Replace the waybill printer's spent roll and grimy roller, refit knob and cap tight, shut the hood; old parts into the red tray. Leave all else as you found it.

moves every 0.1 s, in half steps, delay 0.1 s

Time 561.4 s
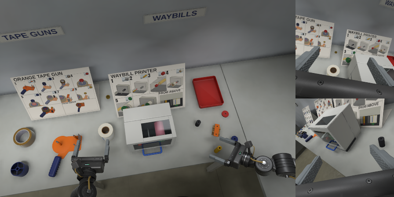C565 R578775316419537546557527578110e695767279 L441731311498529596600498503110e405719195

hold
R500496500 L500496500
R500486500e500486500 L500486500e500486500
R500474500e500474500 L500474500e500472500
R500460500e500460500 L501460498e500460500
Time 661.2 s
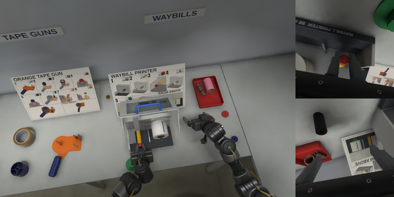C565 R559797364471571565405487472110e615787269 L485810325487567573402500482020e441760228

L501500503e496494505
L501500504
L499500508
L500500513
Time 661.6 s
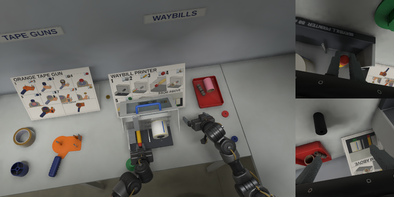C565 R559797364471571565405487472110e615787269 L485810326487567573402500482020e441759229

L500500513
L499500515
L498500516
L500500513
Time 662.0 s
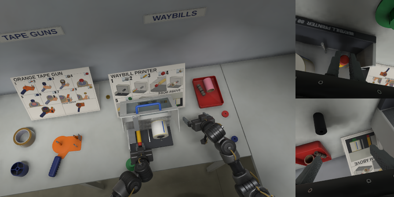C565 R559796364471570565405487472110e615787269 L485809326487567573402500482020e442759229

L501500509
L501500504
L502500501
hold
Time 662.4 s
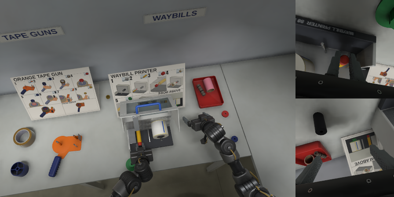C565 R559797364471571565405487472110e615787269 L485809326487567573402500482020e441759229

hold
hold
L504500501
hold
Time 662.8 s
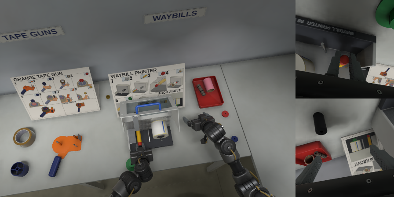C565 R559797364471571565405487472110e615787269 L485809326487567573402500482020e441759229

hold
L500500500
hold
hold
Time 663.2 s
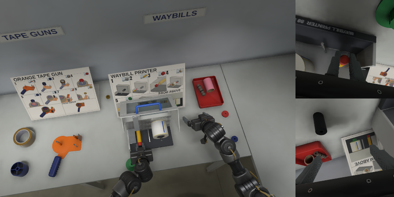C565 R559797364471571565405487472110e615787269 L485809326487567573402500483020e441759229

hold
L500500500500500500516
hold
hold
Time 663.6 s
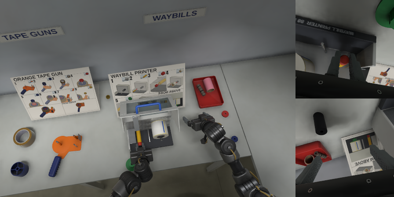C565 R559797364471571565405487472110e615787269 L485809326487567573401500483024e441759229

hold
L501498496
L503494491
L504488478501504503500
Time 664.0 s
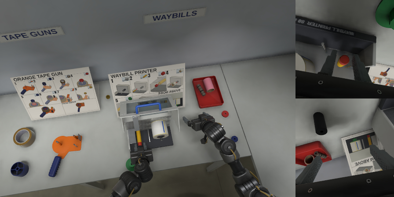C565 R559797364471571565405487472110e615787269 L485809326487567573402500483036e441759229

L504484463502514507500
L503486455501530515500
L500492451500552525500
L498500453495568532514e438444478
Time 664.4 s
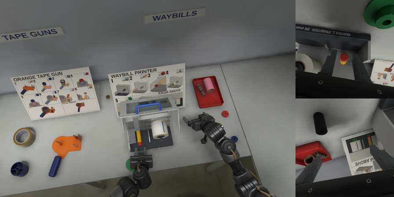C565 R559797364471571565405487472110e615787269 L486806319493566575400493497036e436757225

L495508460489582538500e443432493
L494514468483588543500e454424516
L490516473476590545500e471418541
L490516475468586544500
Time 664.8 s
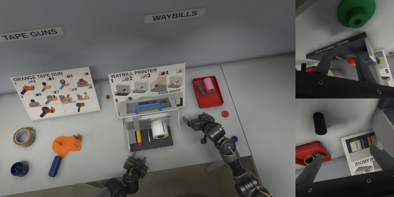C565 R559797364471570565405487472110e615787269 L485808311515572567420469551050e425744223

L485512476461586544500
L481512474459584545500
L473514476456582546500
L469516479457578544500
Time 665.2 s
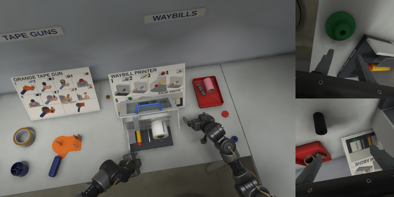C565 R559797364471571565405487472110e615787269 L482811306521591535474471592050e425729237

L466516482460572541500e572446597
L469516487467558535500e568460577
L475512491476542526500e557478556
L485508495486524514500e537490534
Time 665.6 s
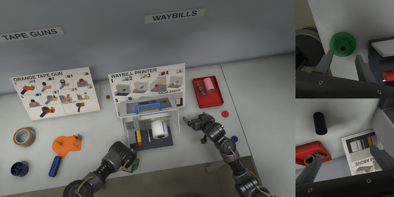C565 R559797364471571565405487472110e615787269 L476814303504600504524495597050e438718255

L492504497494512506500e519496517
hold
hold
hold
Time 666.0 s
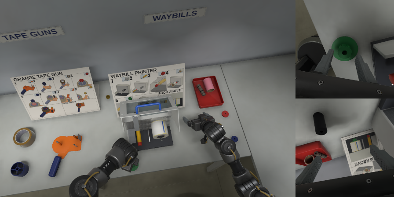C565 R559797364471571565405487472110e615787269 L474815302500600500532500595050e442717259

hold
hold
L500504500
L500512500
L500520500
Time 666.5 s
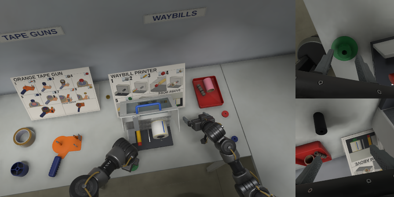C565 R559797364471571565405487472110e615787269 L474815302500600500532500595050e442717259

L500524500501500503500
L501524498
L501522498
L498516499
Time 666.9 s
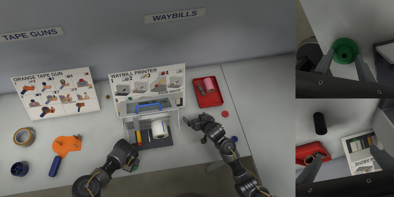C565 R559797364471571565405487472110e615787269 L475820302499600500532500595050e444720260

L498510499
hold
hold
L500500500500500500460
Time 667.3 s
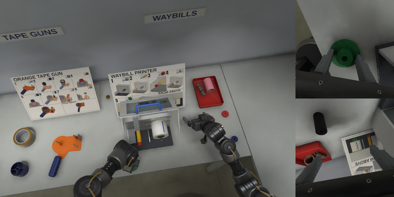C565 R559797364471571565405487472110e615787269 L474822302499600500532500595050e444722259

L500500500500500500460
L500500500500500500460
L500500500500500500460
L500500500500500500490
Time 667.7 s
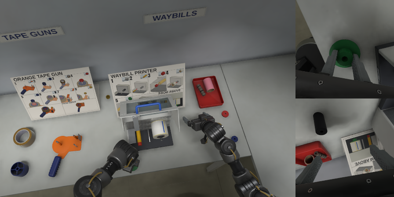C565 R559797364471571565405487472110e615787269 L474822302499600500532500595033e444722260

L500500500500500500490
L500500500500500500490
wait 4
L503492499501498498500
L504482499501494496500
L515468501504480489500
L527462503507462479500
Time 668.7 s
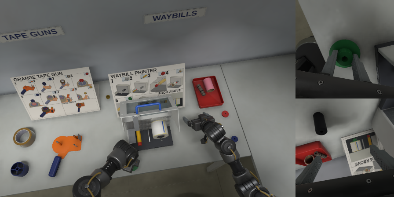C565 R559797364471571565405487472110e615787269 L475821302500600501530499595033e443721259

L540462506511438468500
L552466510515420458500
L557470512513408451500
L554472515512404447500e454552425
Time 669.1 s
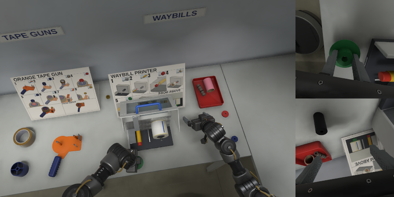C565 R559797364471571565405487472110e615787269 L482813303518598512490490599033e435723251

L549476517509406444500e463558424
L548476521508406441500e473566421
L544480520505408436500e484576418
L540480520506410434500e496580416
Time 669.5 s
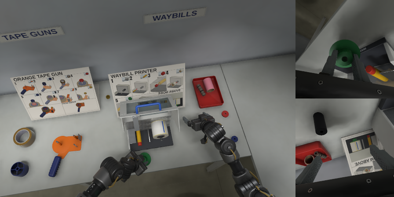C565 R559797364471571565405487472110e615787269 L493808307537585537429501570033e427735236

L538480520506414430500e508584416
L535480521505416425500e523590417
L533482520504418421500e535594417
L529482519506422417500
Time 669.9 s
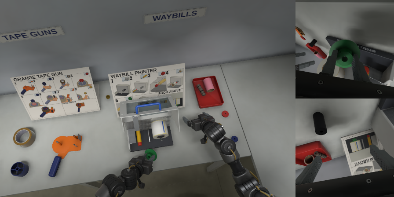C565 R559797364471571565405487472110e615787269 L500804311542565564410540519033e428751220

L530482517506428415500
L528484516507430413500
L528484516510434410500e607594442
L526486516513436409500
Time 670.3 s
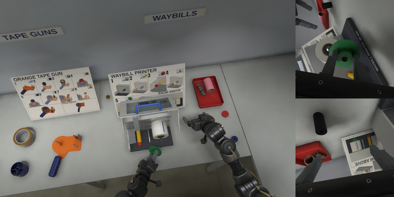C565 R559797364471571565405487472110e615787269 L506800315534539585449584481033e441770206

L528486516516440406500
L528488516516444406500
L528488518520446405500e663554483
L526490517523450411500e663536496
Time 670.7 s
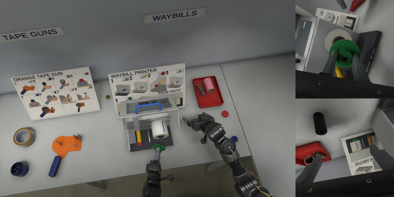C565 R559797364471571565405487472110e615787269 L511797318513515598520596483033e468786197

L523494519521458427500e646520507
L519496519517468445500e617506516
L510498519512482466500
L504498514506492483500
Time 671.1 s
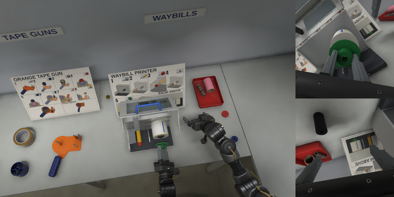C565 R559797364471571565405487472110e615787269 L515796322487501599568573508033e496791197

L500500506
hold
hold
hold
